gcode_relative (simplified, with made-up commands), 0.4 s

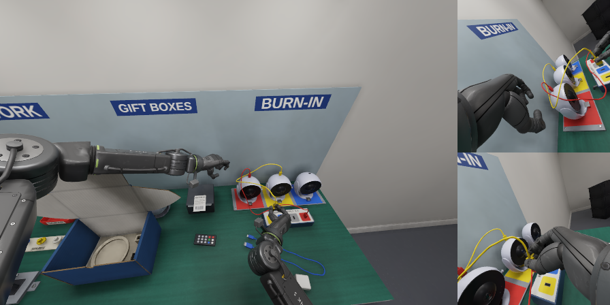R 445 -205 930, 91 1 -41, 6 -99 13, 2, tips 14 30 104, 20 45 105, 4 43 105, -8 36 47, -18 35 43. L 568 -13 1010, 19 -35 -92, -42 81 -40, 15, tips 14 -20 91, 14 -59 92, 6 -37 63, -9 -34 56, -18 -33 50. Base. Camera 139 -6 1460, 78 -6 -63, -8 -100 0

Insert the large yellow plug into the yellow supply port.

T1 G91 G1 X-0.8 Y-2.3 Z-20.9 A-0.1 B-0.1 C-1.0 S0.0
T1 M100 (thumb) -1.0 -4.9 2.0
T1 M100 (index) 0.7 2.5 1.0
T1 M100 (middle) 0.8 2.1 1.1
T1 M100 (ring) -0.9 1.7 -1.5
T2 G91 G1 X5.9 Y4.7 Z-0.9 A0.3 B-1.5 C-2.6 S15.5
